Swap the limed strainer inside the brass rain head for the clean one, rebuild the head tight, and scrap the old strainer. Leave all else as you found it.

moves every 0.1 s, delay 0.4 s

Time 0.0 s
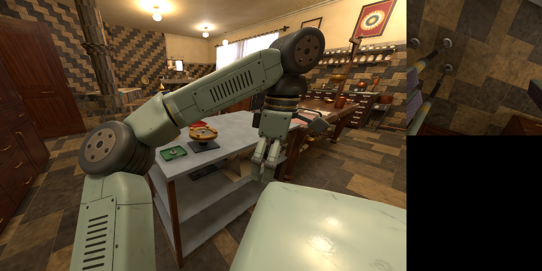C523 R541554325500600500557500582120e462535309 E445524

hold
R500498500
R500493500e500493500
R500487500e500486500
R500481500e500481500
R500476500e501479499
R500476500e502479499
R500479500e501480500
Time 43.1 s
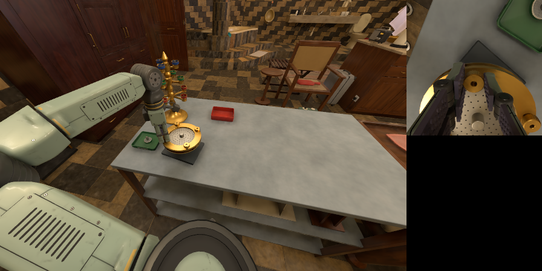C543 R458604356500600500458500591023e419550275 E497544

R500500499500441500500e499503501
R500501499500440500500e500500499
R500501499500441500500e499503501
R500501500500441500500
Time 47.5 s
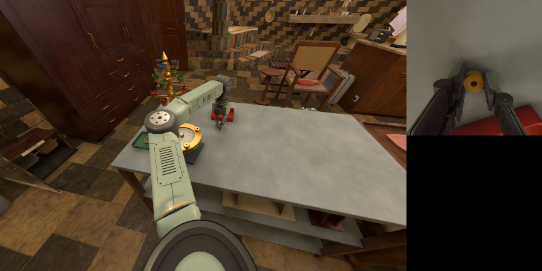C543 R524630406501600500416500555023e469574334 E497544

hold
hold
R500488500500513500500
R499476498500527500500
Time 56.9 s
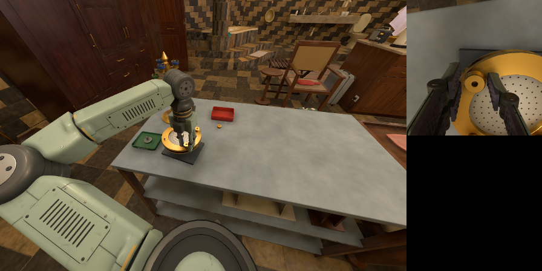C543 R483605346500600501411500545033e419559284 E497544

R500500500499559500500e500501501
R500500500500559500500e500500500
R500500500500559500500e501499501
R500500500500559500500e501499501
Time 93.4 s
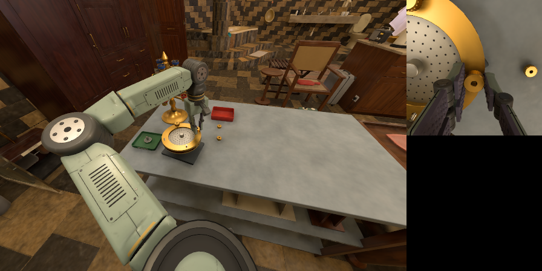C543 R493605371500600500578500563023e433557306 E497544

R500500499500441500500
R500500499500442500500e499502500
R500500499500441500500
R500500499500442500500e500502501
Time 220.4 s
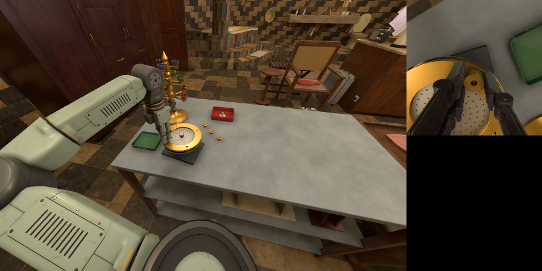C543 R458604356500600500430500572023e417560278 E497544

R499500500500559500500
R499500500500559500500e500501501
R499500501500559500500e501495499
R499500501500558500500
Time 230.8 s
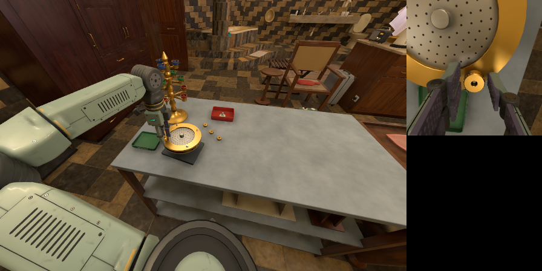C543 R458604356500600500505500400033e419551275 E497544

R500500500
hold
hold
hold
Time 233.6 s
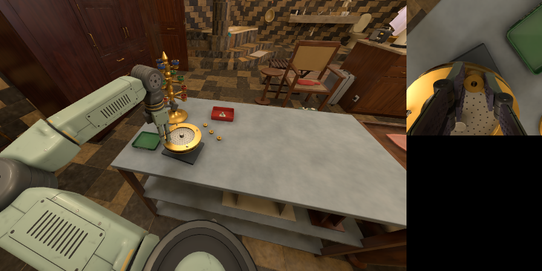C543 R458605356500600500448500586023e416560278 E497544

R499499500500559500500e501497500
R499499500500560500500
R499499500500559501500e500499500
R499499500500560501500e501494499
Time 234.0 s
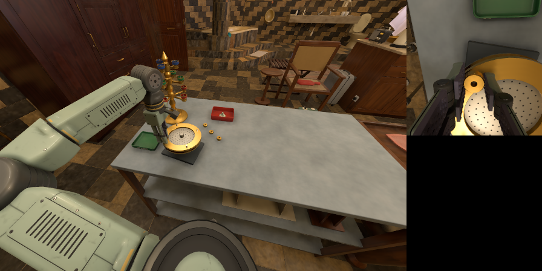C543 R458605356500600500534500594023e416560278 E497544

R499499500500560500500
R499498500500556500500
R499498500500535500500
R499498500500512500500
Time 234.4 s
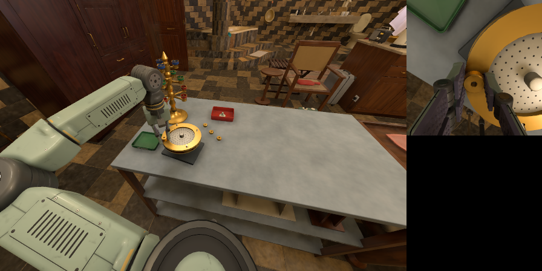C543 R458605356500600500595500532023e417561278 E497544

hold
hold
R499498500501501501521
hold
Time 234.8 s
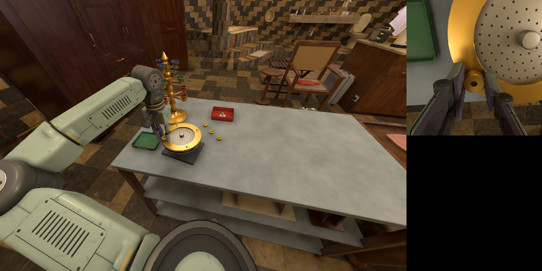C543 R458605356500600499596500471023e416563279 E497544

hold
hold
hold
hold
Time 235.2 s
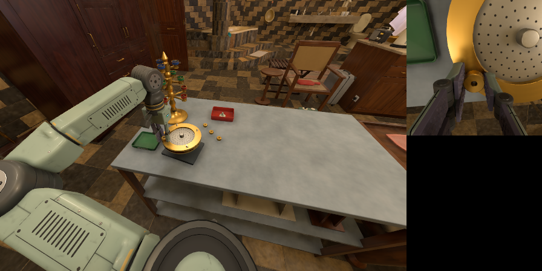C543 R458605356500600500595500469025e416563279 E497544

hold
hold
R501488501500481500500
R504476503500462500500
R516473511500456500500e514470512
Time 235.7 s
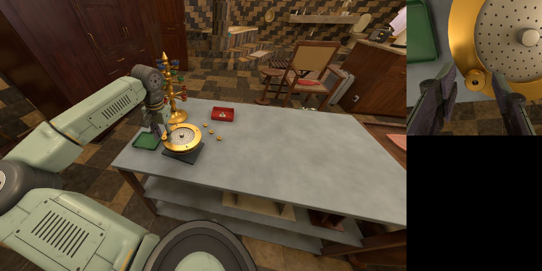C543 R458605356499600500595501469044e416563279 E497544

R530477520500455499500e521468523
R539486527500456500500
R544492531500456500500
R546498532500456500500e530488539
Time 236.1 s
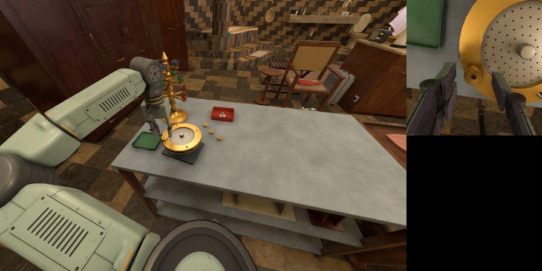C543 R459598357500600500600500506044e417558279 E497544

R547503533501455500500e529499541
R546508532501455500500e531501539
R545513531501455500500e531507537
R543519530501456500500e530514536
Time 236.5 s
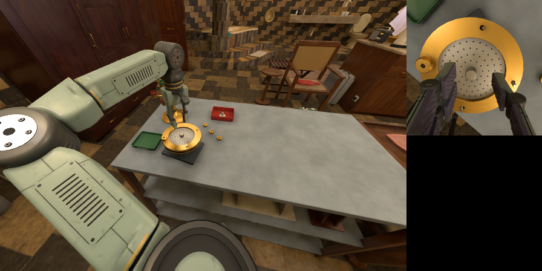C543 R477592370500600499574501567044e428546292 E497544

R540527528501456500500
R533538523501455500500
R526545518501454500500
R515542511501455500500
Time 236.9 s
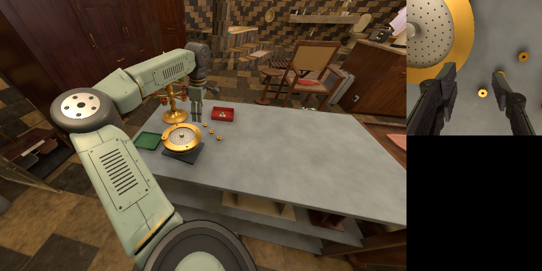C543 R497596384500600499516501599044e443546310 E497544

R506534505501458500500
R501520501501474499500
hold
hold
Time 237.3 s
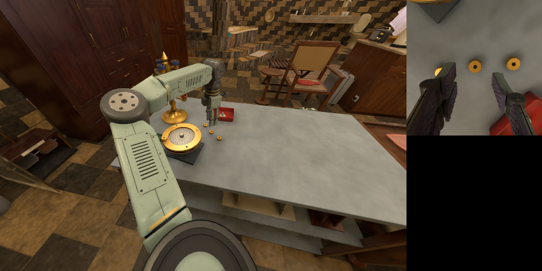C543 R511612393500600499450500587044e454552322 E497544

R499500500500500500500
R499502500
R500512500
R500522499
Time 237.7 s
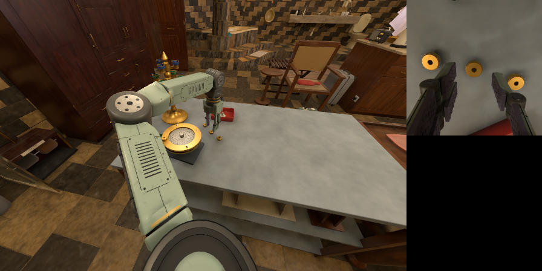C543 R512619394500600500425500567044e455554323 E497544

R500524499
R500519500
R500510501
R500503500
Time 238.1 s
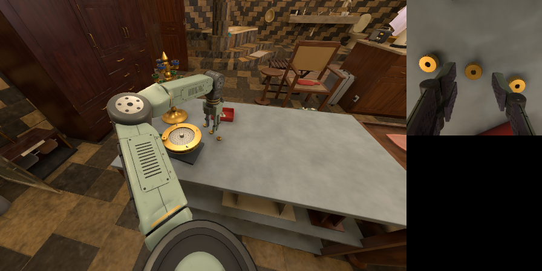C543 R511623394500600500425500566044e455555323 E497544

hold
R500500500500500500460
R500500500500500501460
R500500500500500501460
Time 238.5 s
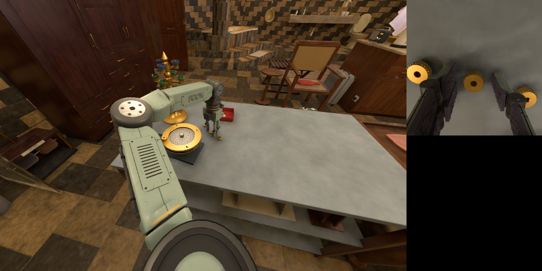C543 R512630394500600500425500567044e454559324 E497544

R500500500500500500460
hold
hold
hold
hold
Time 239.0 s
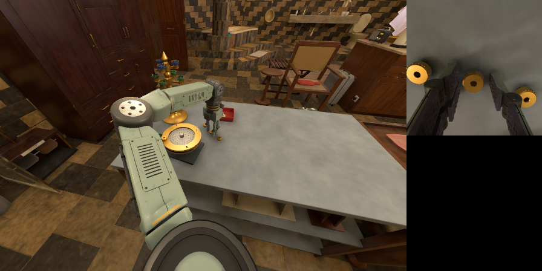C543 R511629394499600500425500567033e455559324 E497544

hold
hold
hold
hold
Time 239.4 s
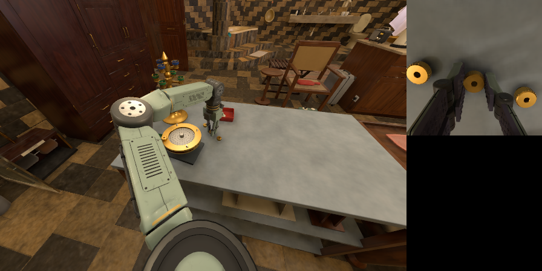C543 R511629394500600500425500567023e454559324 E497544

R500485500500479500500
R500470499500458500500
R499462498501449500500e502480494
R497463497500448500500e497493495
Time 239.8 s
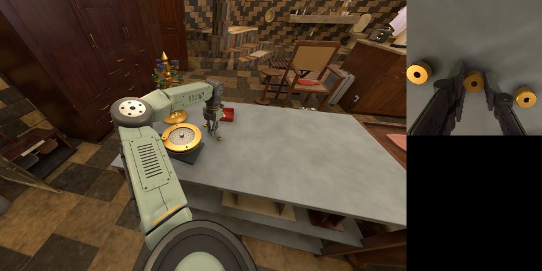C543 R511629394500600500425500567023e454559324 E497544

R494463494499445500500e495494494
R491464489499442500500e492493492
R488466484500441500500e488489487
R484471481500442501500e484491484
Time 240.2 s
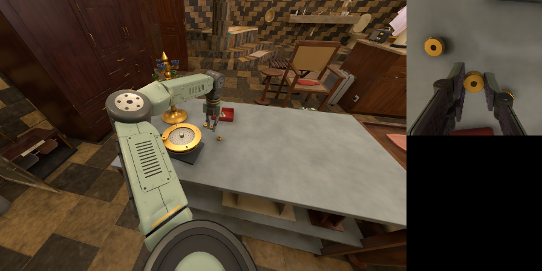C543 R511619393500600501402500522023e455553323 E497544

R480477477499442500500e479494481
R478485474499443500500e476496478
R477493473499444500500e477492474
R478500473499445500500e476499475
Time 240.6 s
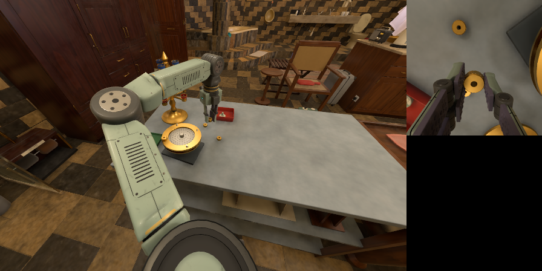C543 R508603389500600500419500441023e451549318 E497544

R484506480499449500500e482503482
R490509488499453500500e490497487
R495506494499471500500e497495493
R499502498500490500500
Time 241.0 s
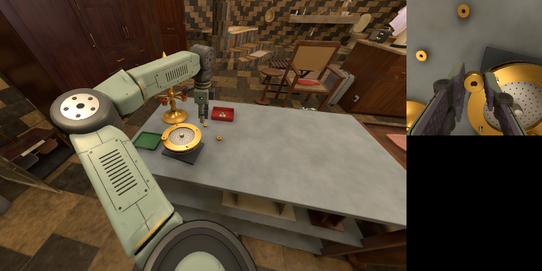C543 R498596378500600500494500400023e441546308 E497544

hold
hold
R500506501500502500500
R500513501500503500500
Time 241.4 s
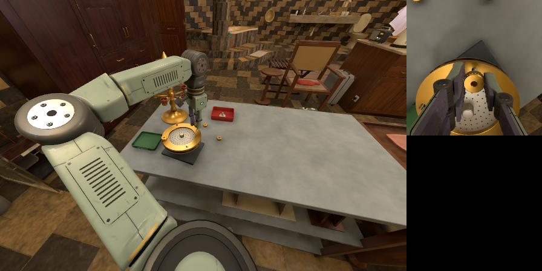C543 R493598371500600500554500416023e436545302 E497544

R500515500500503500500
R500511500500506500500
R500506500501526500500
R500502501500548500500
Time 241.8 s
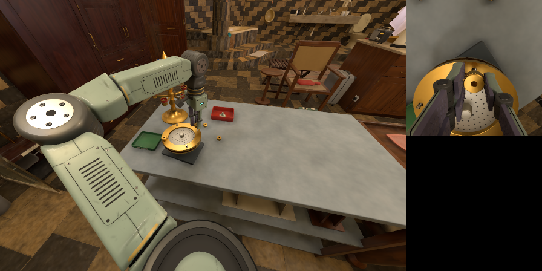C543 R493599371500600500555500417023e436545302 E497544

R500502501500557500500
R500502501500560500500
R500502501500560500500e496520506
R500502501500560500500
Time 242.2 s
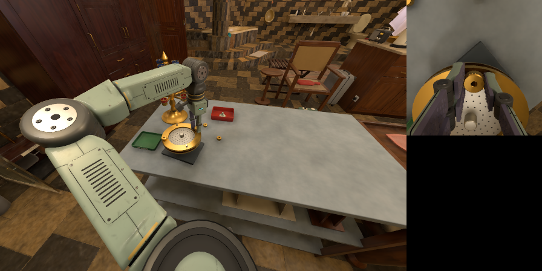C543 R493604371500600500538500407023e435549303 E497544

R500502501500560500500
R500502501500560499500
R500502501500560500500e500501500
R500502501500561500500
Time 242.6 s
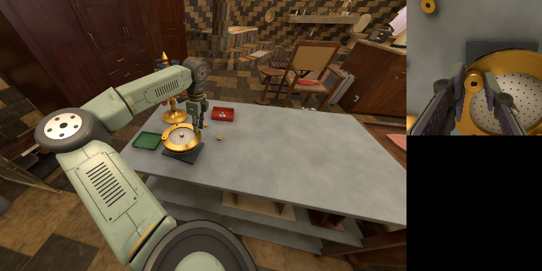C543 R493604371500600500454500411023e433556305 E497544

R500502501500560500500e500501500
R500502501500559500500e500495498
R500502501500559500500
R500502501500559500500e500505502
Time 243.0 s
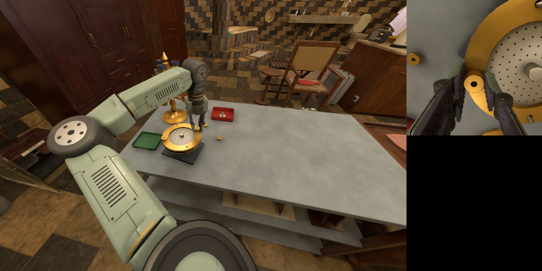C543 R493604371500600500402500481023e433560307 E497544

R500502501500560500500e500500500
R500502501500559500500
R500502501500560500500e500501500
R500502501500559500500e500495498
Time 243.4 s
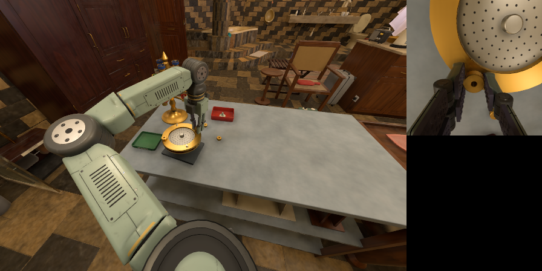C543 R493604372500600500424500565023e433560306 E497544

R500501501500559500500
R499501501500559500500e500502501
R499501501500560500500e501497500
R499501501500559500500
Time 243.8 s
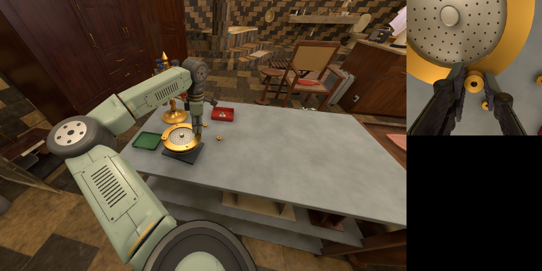C543 R493604371500600500504500600023e433560306 E497544

R500501501500559500500e500500500
R500501501500559500500e501497500
R499501501500560500500
R499501501500555500500
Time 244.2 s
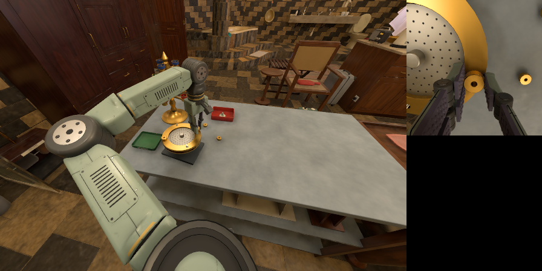C543 R493604371500600500581500559023e433560306 E497544

R499501501500535500500
hold
R500501501500502500500
hold
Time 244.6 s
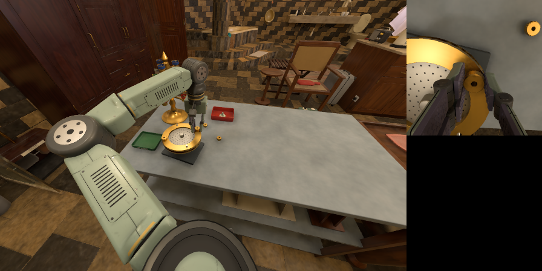C543 R493604371500600500597500474023e433561307 E497544

R499501501500500500510
hold
hold
hold
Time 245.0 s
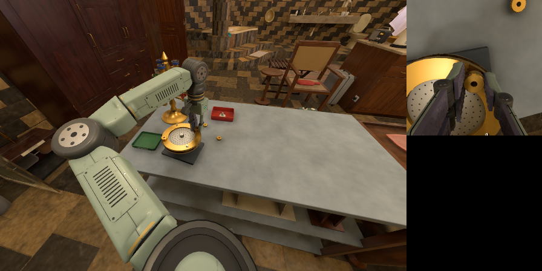C543 R493604371500600500584500446023e433563307 E497544

R501500500500496500500
R501500500500475500500
R500499500500453500500
R499498500500442501500
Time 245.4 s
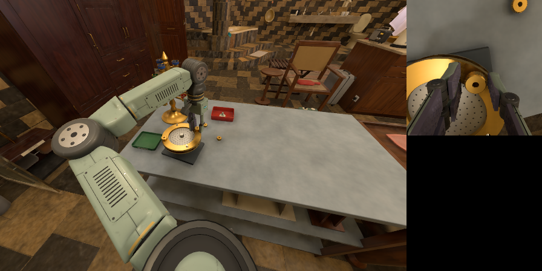C543 R493604371500600500584500446033e433563307 E497544

R500499500500441500500e501483494
R500500500500441500500
R500499500500442500500
R500500500500441500500
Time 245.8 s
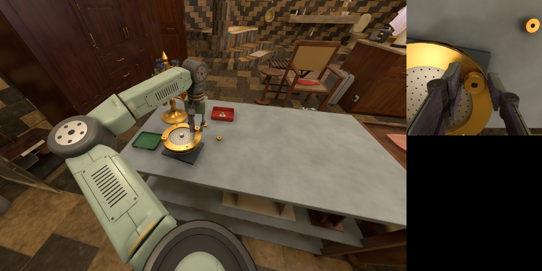C543 R493604372500600500600500490033e433561307 E497544

R500500500500441500500
R500500500500441500500e500495497
R500500500500442500500e500499499
R500500500500442500500e499504501
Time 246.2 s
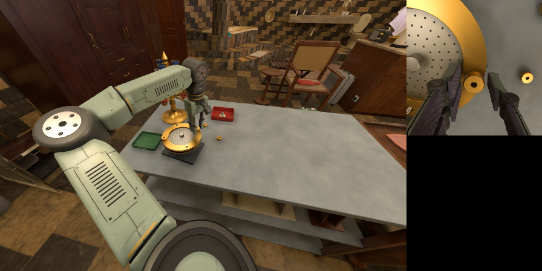C543 R493604372500600500569500572033e434553305 E497544

R500499500500440501500
R500500500500441500500e499502500
R500500500501440500500e499503501
R500501500500442500500e499501500
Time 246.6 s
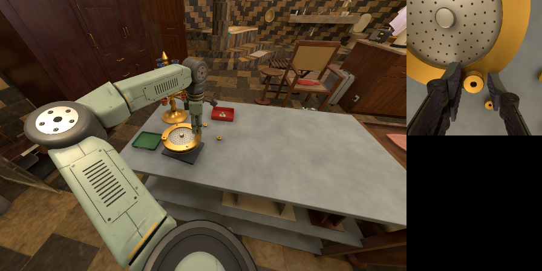C543 R493604371500600500487500599033e435550303 E497544

R500500500500442500500e500500500
R500500500500441500500e501497499
R500500500500442500500e500502501
R500500500500440500500
